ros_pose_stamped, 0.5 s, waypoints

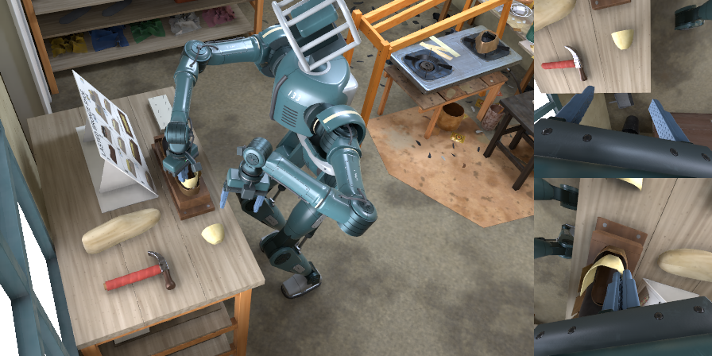R 487 60 143, -3 -3 -100, 86 51 -5, 3. L 396 307 259, 21 0 -98, -92 34 -20, 86. Base. Camera 763 1140 1476, -30 -57 -77, -91 40 7
right_pose: {position: {x: 0.4871, y: 0.0605, z: 0.1427}, orientation: {x: -0.493, y: -0.869, z: 0.024, w: 0.006}}
right_gripper: {position: 0.0027}
left_pose: {position: {x: 0.3959, y: 0.3073, z: 0.2590}, orientation: {x: -0.571, y: 0.814, z: -0.062, w: 0.086}}
left_gripper: {position: 0.0859}
base: {forward: 0.0000, left: 0.0000, turn_left: 0.000}

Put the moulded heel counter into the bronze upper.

right_pose: {position: {x: 0.4868, y: 0.0642, z: 0.1076}, orientation: {x: -0.497, y: -0.867, z: 0.031, w: 0.003}}
right_gripper: {position: 0.0000}
left_pose: {position: {x: 0.3960, y: 0.3072, z: 0.2589}, orientation: {x: -0.571, y: 0.814, z: -0.062, w: 0.086}}
base: {forward: 0.0000, left: -0.0001, turn_left: 0.000}
